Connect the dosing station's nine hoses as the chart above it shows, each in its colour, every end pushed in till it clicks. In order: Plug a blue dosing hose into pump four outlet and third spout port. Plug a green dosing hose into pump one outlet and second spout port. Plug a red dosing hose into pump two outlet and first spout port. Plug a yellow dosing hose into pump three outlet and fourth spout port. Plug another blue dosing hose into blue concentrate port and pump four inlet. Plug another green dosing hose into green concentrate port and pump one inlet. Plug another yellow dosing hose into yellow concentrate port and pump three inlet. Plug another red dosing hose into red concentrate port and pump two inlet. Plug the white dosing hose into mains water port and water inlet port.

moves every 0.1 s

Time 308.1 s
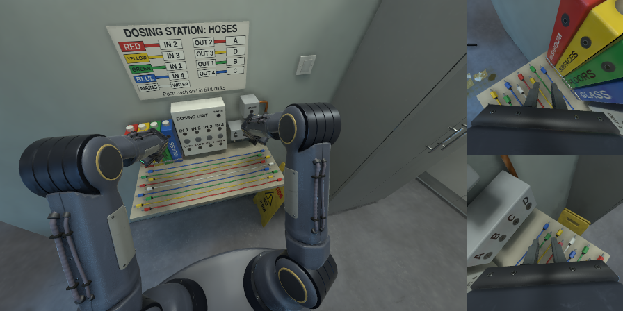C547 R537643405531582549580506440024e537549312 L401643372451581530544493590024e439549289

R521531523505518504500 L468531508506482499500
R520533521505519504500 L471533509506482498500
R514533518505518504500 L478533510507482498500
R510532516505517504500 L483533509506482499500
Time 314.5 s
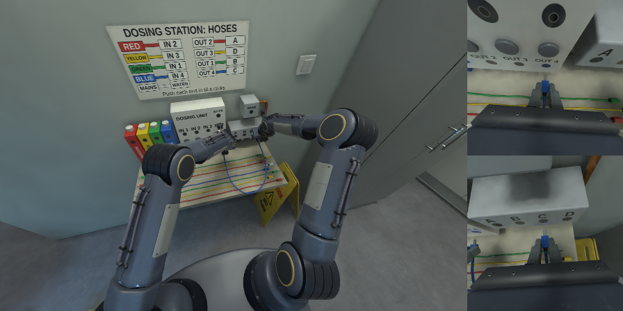C548 R533645415486583554597500524014e564558319 L486655404488581557598500521014e463571307

hold
hold
L499499499
hold
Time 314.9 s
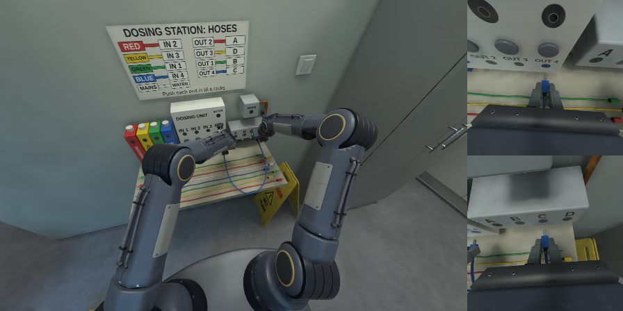C548 R533645415486583554597500524014e564558319 L485655404488581557598500521014e463571307

hold
R499498499
hold
hold
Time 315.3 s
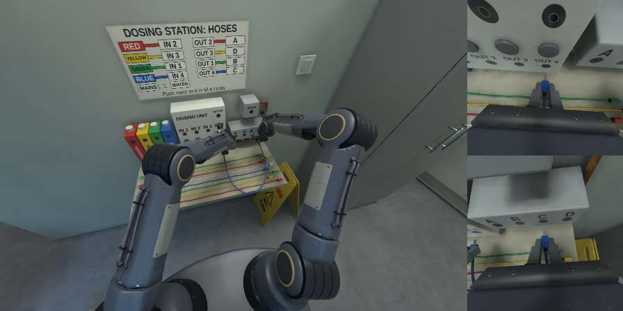C548 R532645415486583554597500524014e564558319 L485655404488581557598500521014e463571307

hold
R498499499 L498499500499500500500
R498499502500499499500 L498499502498499499500
R497500504 L498500503498499499500
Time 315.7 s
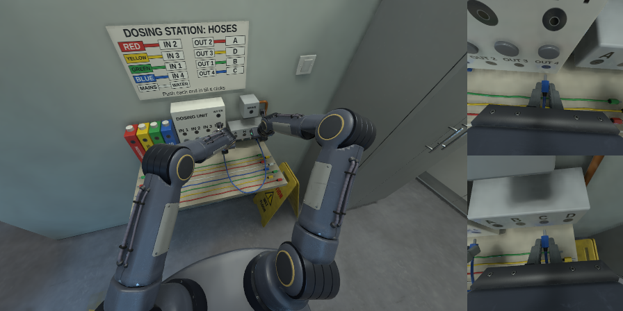C548 R532645416486583554597500525014e564558319 L485655405488582555598500522014e462572308

R497500504 L498500503498499499500
R497499503 L498500503
R498498504 L498499504
R498498504 L498499504
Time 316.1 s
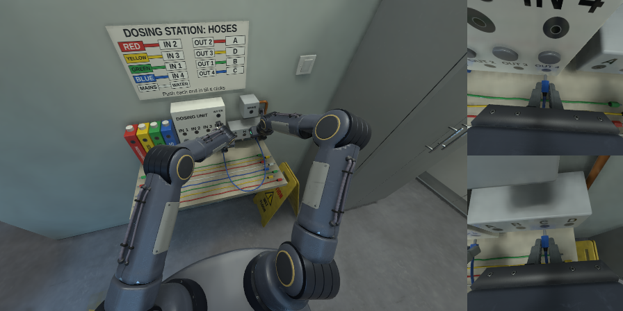C548 R531645418486583554597500525014e563560321 L485655407488583554597499522014e462575309

R499499503 L497499504
R500499503 L497499503
R499498503 L497498502
R498498501 L499498501
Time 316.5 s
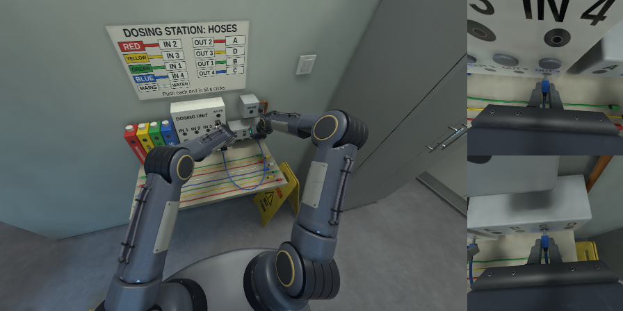C548 R531645420486583554597500525014e563561322 L484655409488583554597499522014e461576310

R497498500 L501498500
R497499500 L501499500
R498500500 L501500500
R499501500 L499502500
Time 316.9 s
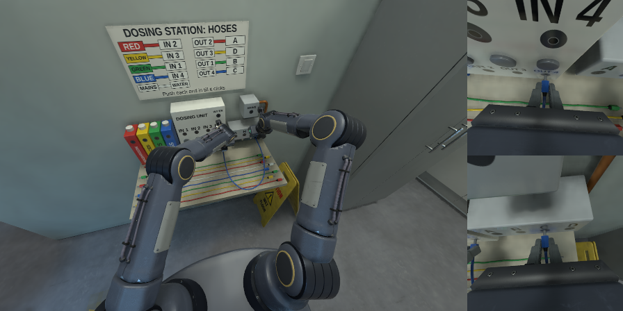C548 R531646421487583554597500525014e562561322 L484655409488583554597500522014e461577311

R499500501 L497500501
R498499503500499500500 L496498503
R498499504 L496498504
R497499505 L497499505
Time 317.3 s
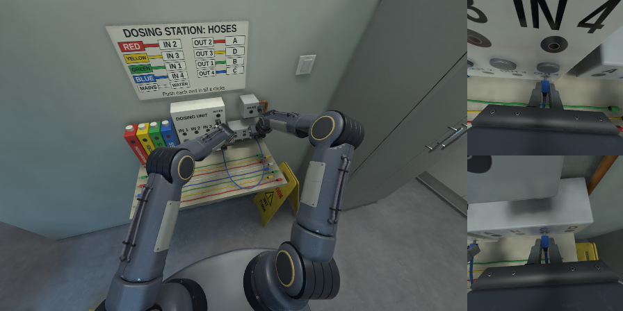C547 R531645422486583554597500525014e562562324 L484655410488583554598499522014e461578312

R497499505 L497499506
R497499506 L497499506
R496499507 L496500507
R496499508 L496500508
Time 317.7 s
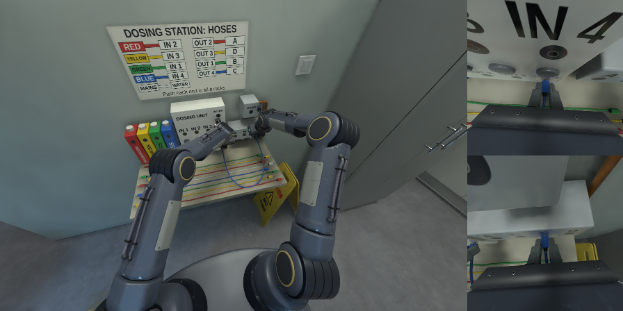C547 R530645424487584553597499525014e562564326 L483655413488584553597500522014e461581314

R496499507 L496500508
hold
R497499506
hold
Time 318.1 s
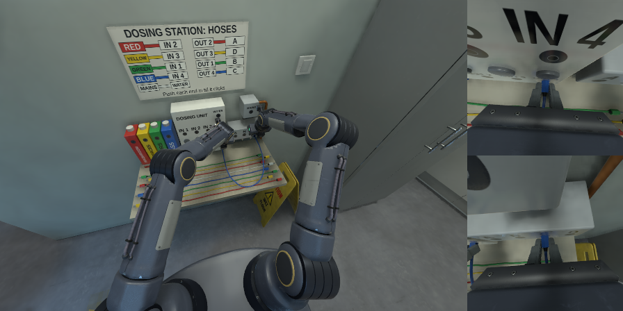C547 R530645425487584553597499525014e561564327 L483655414488584553597500522014e461582314

hold
R497499505 L497499504
R497499504502500501514 L497499503501500500514
R498499502502500500513 L497499502501500500513
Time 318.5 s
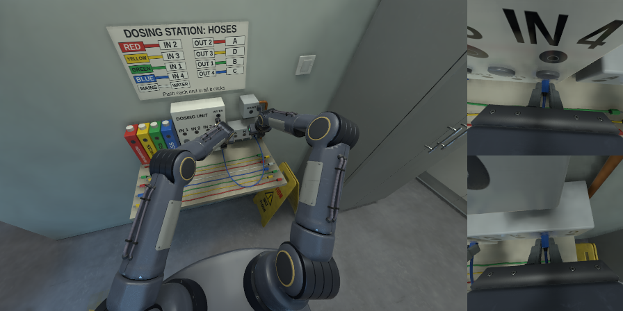C547 R530645424486584553597500525014e561564326 L483655413488584553598500522014e461581314

R498499500501500500514 L498499501502500500514
R498497498 L498498499
R501495493 L501496494
R503489489501502501500 L502489490500499500500
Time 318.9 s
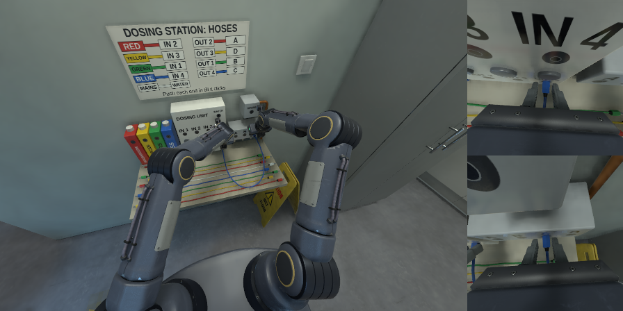C548 R530644422487583554597500525028e562563324 L483654412488583554597499522028e461579312

R503485487501504501500 L503484486500498500500
R503481483501508502500 L504482483500496500500
R504480480501511502500 L503481480500494500500
R505483480502514502500 L497483479500492500500
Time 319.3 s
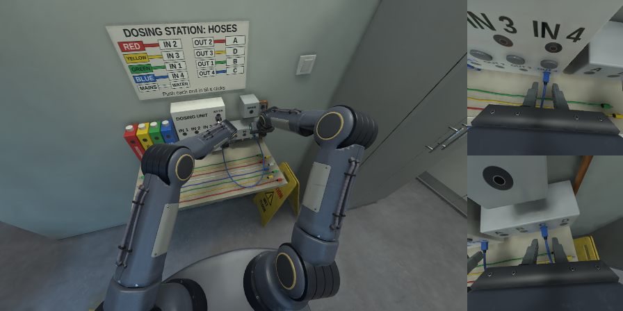C548 R532638416490582556599502514028e560555316 L485648406485583554596500528028e462571307

R507487481502516503493 L489487480499490500500
R510492482502516504500 L476493481499487499500
R513496484502516504486e493489487 L464497481500485499500
R514499484501515503500e493491489 L455500481500484499500e486487493
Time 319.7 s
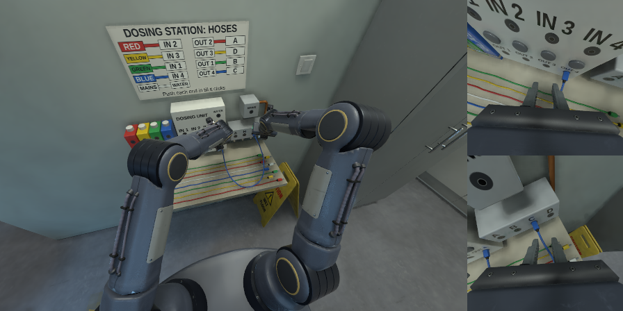C547 R537634408501580560599508488018e556548309 L473644397475583549588499548028e461564302

R515501485501515503483e492493491 L450502481499483500500
R515502485502515503500 L446504481499482500500
R515502485502514502493 L448504481499482499500
R513504487501515502500 L448503481499482499500
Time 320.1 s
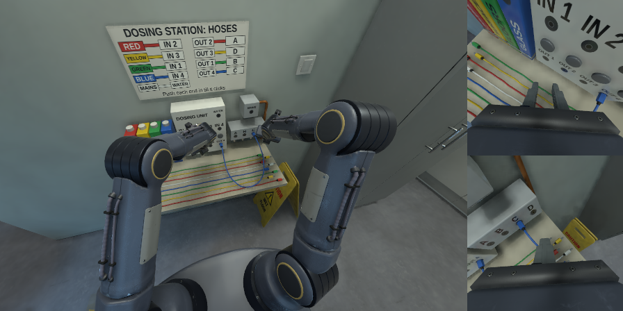C547 R544635402512579561593512466000e552544304 L450646389464584539572498570028e455559299

R510507491501515503500 L448503481500483500497
R505512496502514503500 L449504481500483500500
R502515500502515503500 L447503481499482499500
R498517504502515503500 L448503481499482499500
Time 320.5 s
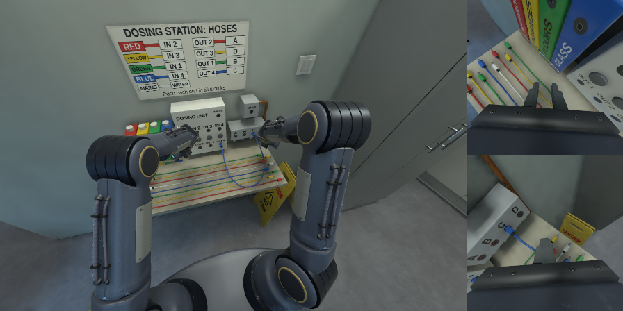C547 R546641402521578559583518447000e544545306 L428648382456585528551498586025e449557298

R496519506502515503500 L447503480500482499500
R496519506502514503500 L450504480500483500500
R496519505502515503500 L448504480499482500500
R496519505501514503500 L451503481499483499500
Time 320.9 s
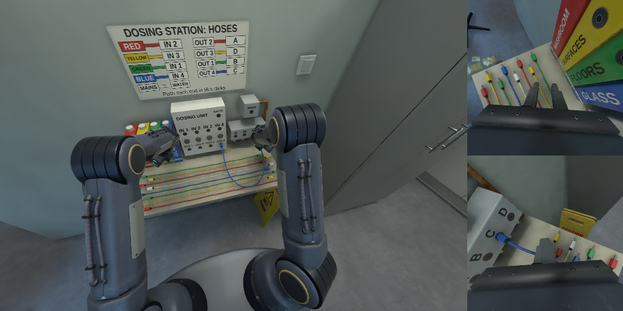C547 R545650405530578555568523431000e532550313 L405650374451586515527499596025e442558298

R496520506501515503500 L450504482500482499500e477507505
R496519505502515503500 L455508485500482500500
R496519505502514503514 L461514490499483500500
R496520506502512503507 L469523496499483499500
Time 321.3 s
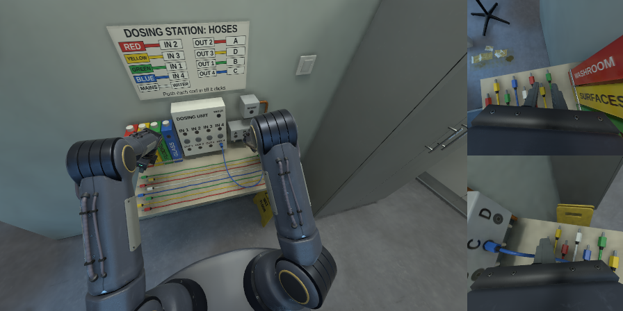C547 R543659408538578550550527418000e523558320 L387655369449586501500499600025e434562302

R496521506501511502525 L477530502500484499500
R497519504501507502500 L484531505500486500500
R497517503501504501500 L489528505500487500500
R498512502e498512509 L493521504500490500500
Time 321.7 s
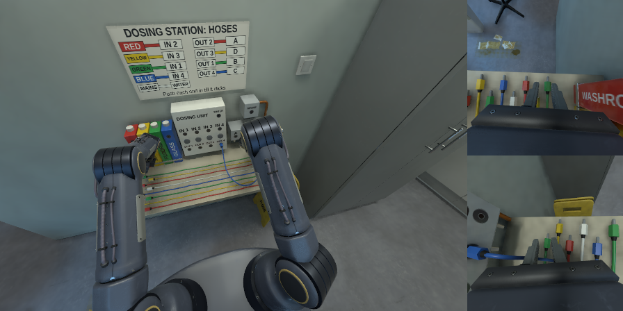C548 R542666409541578547542529414025e518566325 L381667371451587491481500598025e430577311

R498507501e502508507 L496512503500495500500
R500503500e501504503 L498505501500498500500
Re500503502
hold
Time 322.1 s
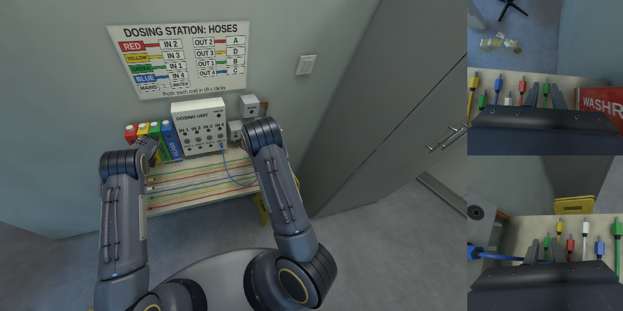C548 R541668410541578547542530414025e518567326 L379670372452587488476500597025e429582313

hold
hold
hold
L501499499
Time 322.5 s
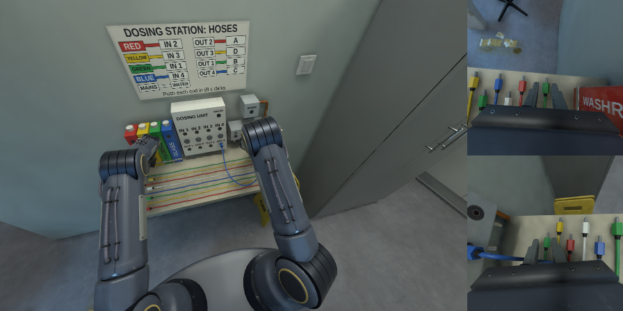C548 R541668410541578547542529414025e519567326 L379670372452587488476500597025e429582313

L502498499
hold
hold
L500500499
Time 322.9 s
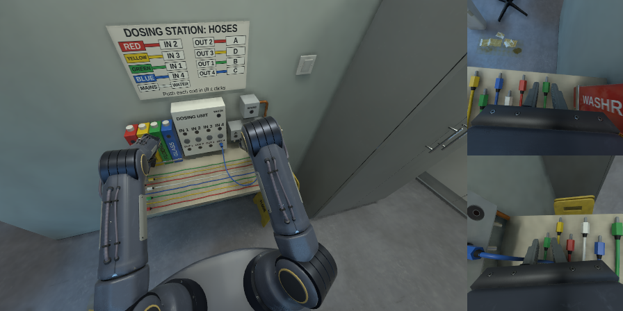C548 R541668410541578547542530414025e519567326 L380670372452587488476500597025e430581313

hold
R500502500 L500502500
R500506501 L500506501
R500511503 L501510501
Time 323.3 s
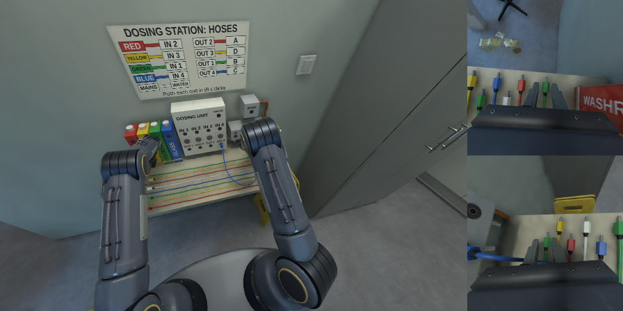C547 R541670411541578547542530414025e518568327 L380672372452587488476500597025e430582314

R500514504 L501514501
R499513503500499500500 L501512500
R499508502 L500509499
R500504500 L500504499
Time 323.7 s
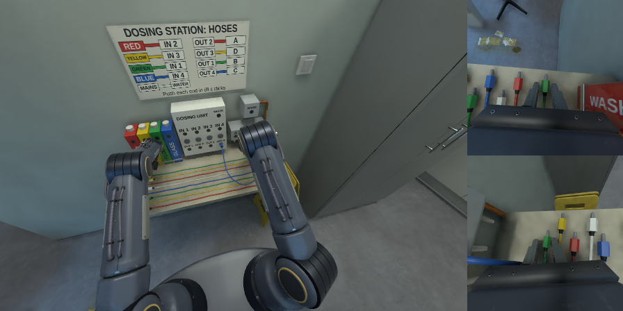C548 R541675412541578547543530414025e517572329 L380677373452587488476500597025e430586315

hold
hold
R500500499500500500475 L500501499500500500475
hold
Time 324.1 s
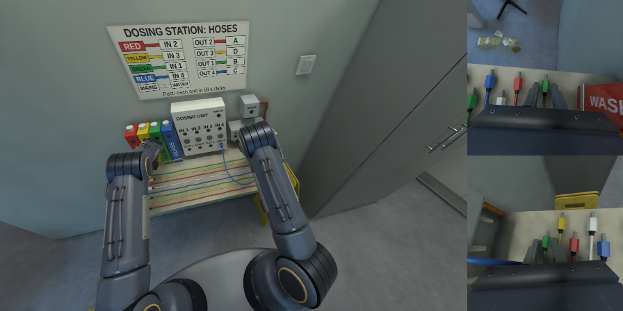C547 R541675412541578547543530415025e517573329 L380677373451587488476500597025e430586315

R500501500
hold
hold
hold
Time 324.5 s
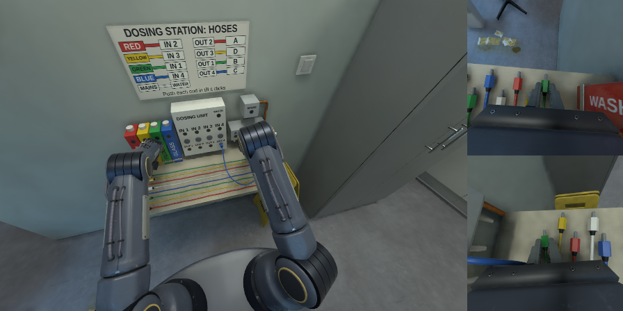C547 R541675412541578548543530415014e517573329 L380677373451587488476500597016e430586315

hold
hold
R501497497499500500500 L501498498
R501492494 L501493497
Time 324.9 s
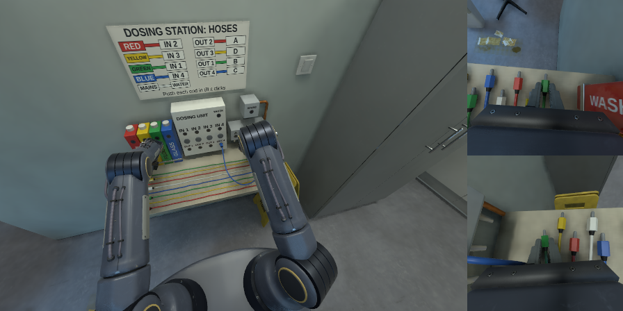C548 R541674411540578547543529414014e517573329 L380676373452587488476500597016e430586315

R502483490498500500500 L502482496500501500500
R502473485498499500500 L504471494500503501500
R502463481496498499500 L505461492500506501500
R502458477495498497500 L506457490500508501500
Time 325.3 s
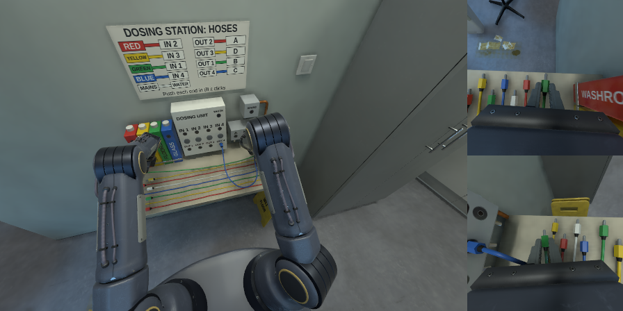C548 R541664406540580545544526414014e521563323 L381665371450586491481500598016e432576311

R502458473494499497500 L509458485500509500500
R502461469494499497500 L512462479500510500500
R502469465494498497500 L514469470500511500500
R501476461495498497500 L518476463500511500500
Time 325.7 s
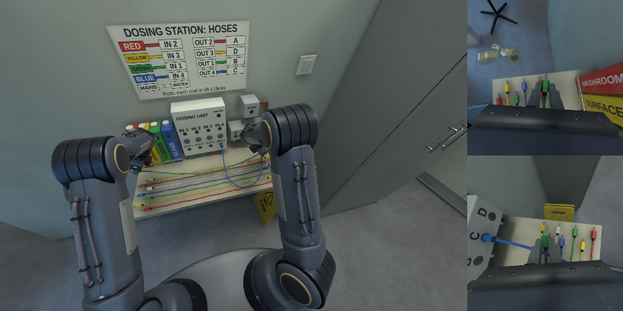C548 R542647391543582539548516414014e527550311 L387648360449586500498499600016e434558298

R501482459495498497500 L520481457499511500500e502464458
R501484458494499497500 L522484454499511500500
R501485458494499496500 L522486454500511500500
R500486459495498497500 L521486455500510500500
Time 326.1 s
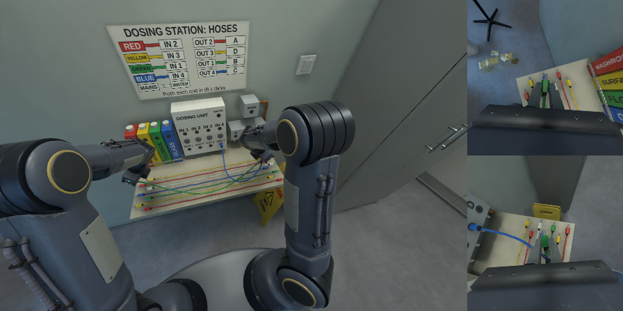C547 R542641374546582534551507414014e532542299 L396642341450586509516499599016e435543278

R500487463495497497500 L522487459499511500500
R500488470496495498500 L523490467499512500500
R498491485497492498500 L525494484499512500500
R496493499498489499500 L527498499500513500500
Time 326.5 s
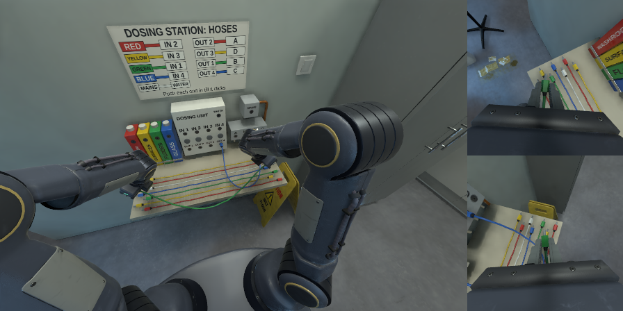C547 R541636365545583534559501420014e538537290 L406638331452586517533500594016e433537262

R495496514499485499500 L529503514500515500500
R494498521500482500500 L530506523500516499500
R493499524500481500500 L531507527500516499500
R493498525500481500500 L531507528500516500500
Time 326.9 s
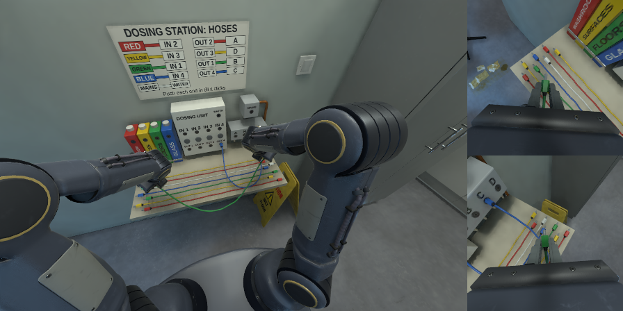C547 R539635372536583543576500435014e541537291 L418640339457586526552500585016e437537265

R492499525500481500500 L531506528500516500500
R492499524501481500500 L531506527500516500500
R490501523501481500500 L530506527501516499500
R489502523500481500500 L530507527501516499500
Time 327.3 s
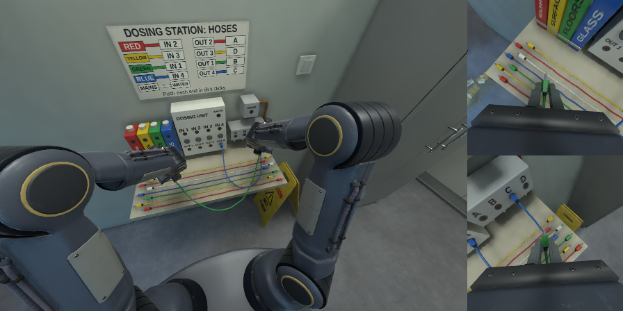C547 R535636383523583551591500459014e543539295 L431643351464586536571500571016e441540273

R488505522500481501500 L528507529500516500500
R487506521500481501500 L524508531500516500500
R487507521500481500500 L517510534500516500500
R486507520500482500500 L510511536501517499500
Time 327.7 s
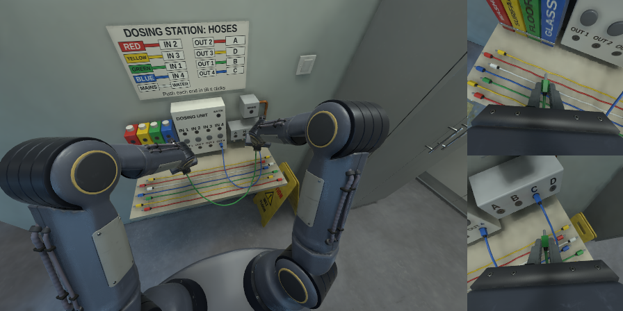C547 R529639394506583555599499490014e546542302 L442648367475586544587501549016e443545282

R486507520501482500500 L505511537501516499500
R486506520501481500500 L503511537501515500500
R487507521500483500500 L501511537500514500500
R488507523500486500500 L499509535500511500500
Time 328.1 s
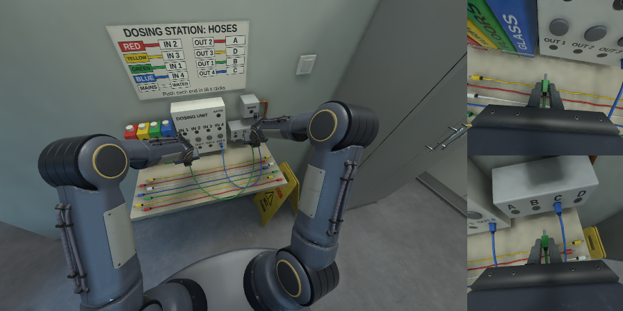C547 R523643404492583555599500516014e552548310 L443653383485586548596500529016e437553293

R489505523500490500500 L497507530501507499500
R491504521500494501500 L496505525501504500500
R494502516 L496502516
R497501510501499500500 L497500509
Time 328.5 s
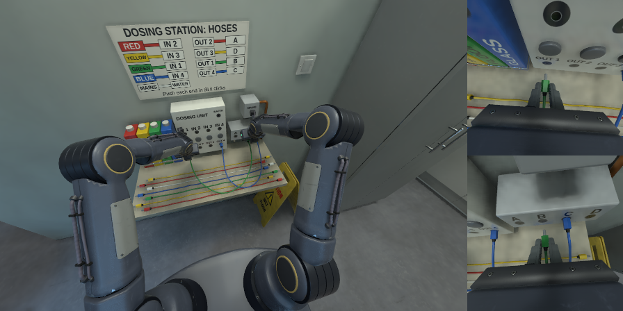C548 R520645412487583554597500523014e555555318 L442656393488586549597500524016e434561300

R498499503 L498499503
hold
hold
R500499499
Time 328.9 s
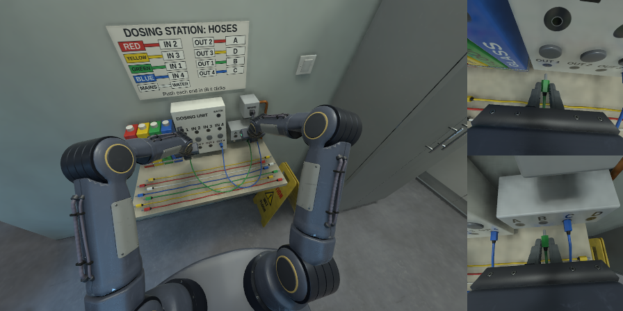C548 R520645413487583555597500524014e554555319 L442655394488586549597500524016e434561301

hold
hold
hold
L500500499
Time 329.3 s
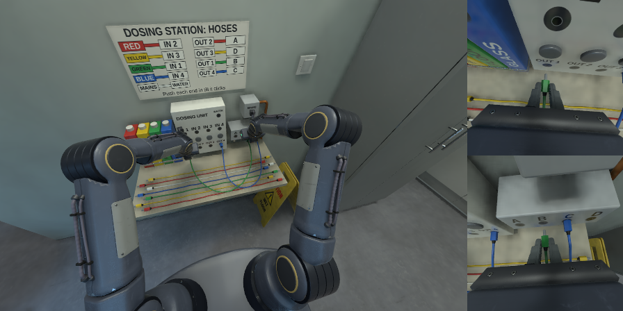C548 R520645413487583555597500524014e554555319 L442655394488586549597500524016e434561301

hold
hold
hold
R499499500 L499499500
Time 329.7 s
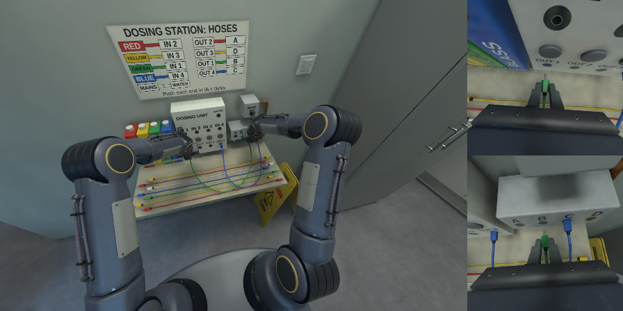C548 R520645413487583555597500524014e554555319 L442656394488586549597500524016e434561301

R498499501500499500500 L499500502499500499500
R498500502 L499501503498500499500
R498500503499499500500 L499501503
R498500504 L499500504
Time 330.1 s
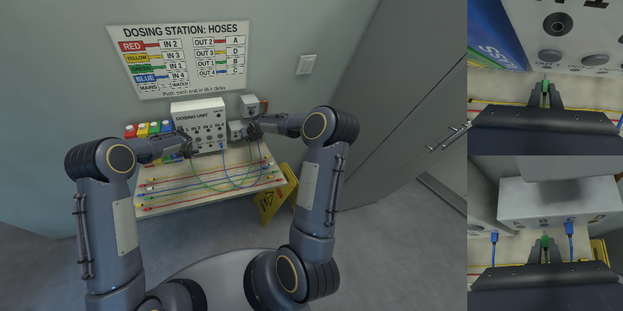C548 R519645415486583554597500525014e555557320 L441656395488587548597500524016e433563302

R499499504 L499499504
R499499503 L499499504
R499499503 L498499503
R500499504 L497499503
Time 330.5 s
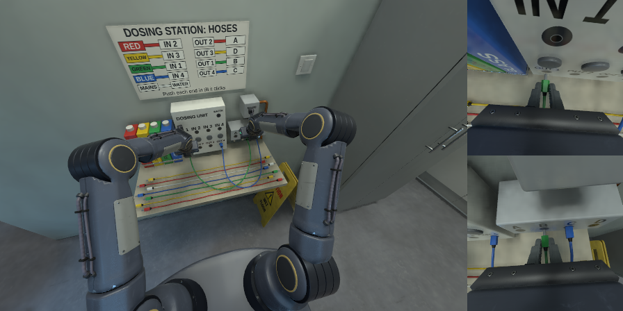C548 R519645417486583554597500525014e554558321 L441656397488587548597500524016e432565303

R500498503 L498499502
R498497501 L500498502
R498498500 L501498501
R497499500 L502499501
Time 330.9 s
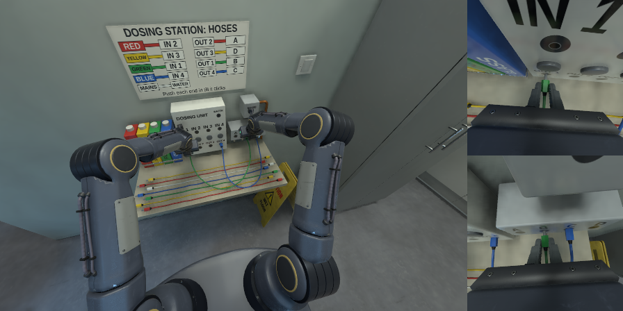C548 R519645418486583553597500525014e554559322 L441656399488587548597500524016e432566304

R498500500 L501500500
R499501501 L499501500
R499501502 L498501501
R499500503 L497500503
